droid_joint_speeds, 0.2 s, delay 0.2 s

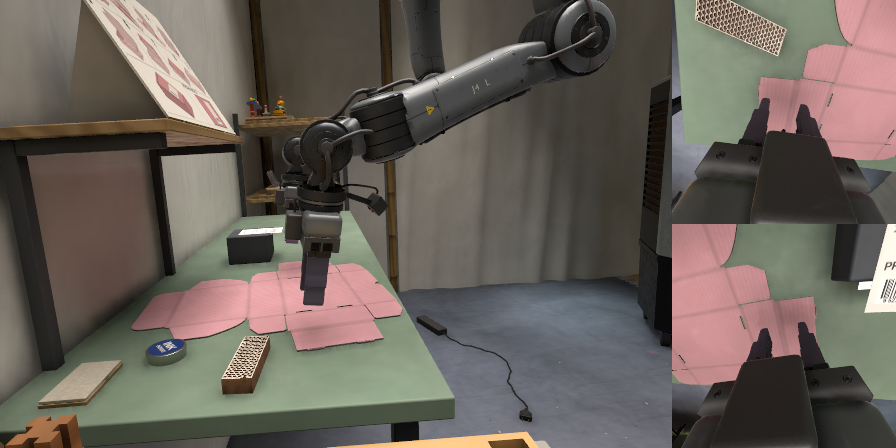R joints -11 -5 1 86 -4 -67 0, 377 -194 77, 14 10 -98, 5 -99 -9, 40. L joints -14 -3 1 89 -8 -66 8, 361 206 77, 15 -9 -98, 2 -100 9, 40. Torso joints 659. Base. Camera 396 766 268, -13 -98 -17, -99 14 -6

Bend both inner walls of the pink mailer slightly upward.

[0.16, 0.04, 0.15, -0.51, -0.09, 0.17, -0.08, 0.58, 0.15, 0.03, 0.08, -0.48, -0.01, 0.14, -0.03, 0.57, 0.001, 0.000, 0.000, 0.00]
